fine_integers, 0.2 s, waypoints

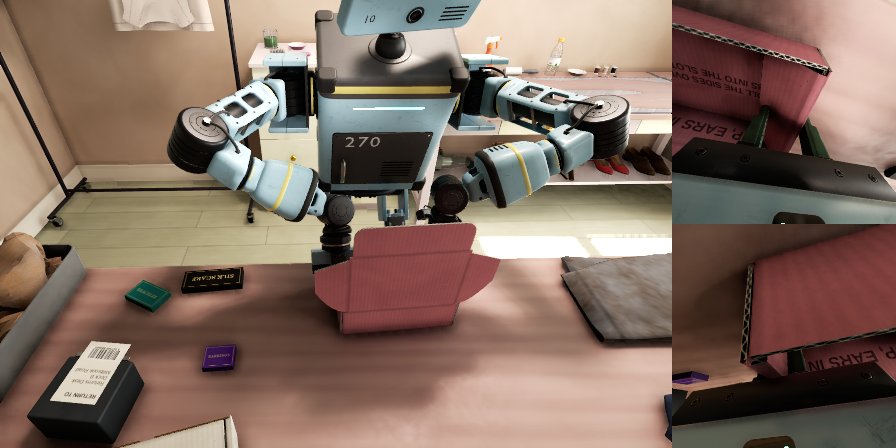R 468 -132 24, 52 3 -86, -5 100 0, 10. L 444 92 56, 26 -3 -97, -6 100 -4, 40. Base. Camera 1044 -178 687, -79 5 -61, 5 100 1
46847,-13248,2398,-666,25965,243,953,44447,9179,5604,-964,28775,-510,4040,0,0,0

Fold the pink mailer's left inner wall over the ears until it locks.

47105,-13338,1736,-659,25772,254,847,44550,9634,4100,-673,28840,1727,3873,-11,-4,-2
